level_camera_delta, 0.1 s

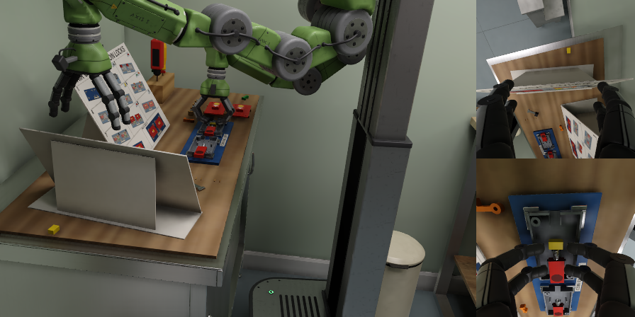R -48 585 1564, -3 99 -17, 99 1 -12, 28, tips 18 -22 130, 18 23 130, -18 22 130, -18 -22 130. L -279 361 981, 0 100 0, -93 0 36, 126, tips 18 74 147, 18 -74 147, -18 -74 147, -18 74 147. Base. Camera 621, 3 41 91, 100 -6 0

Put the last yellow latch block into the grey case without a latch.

R500496499500500500499t500499500i500500500m500499500r500500500 B500500500
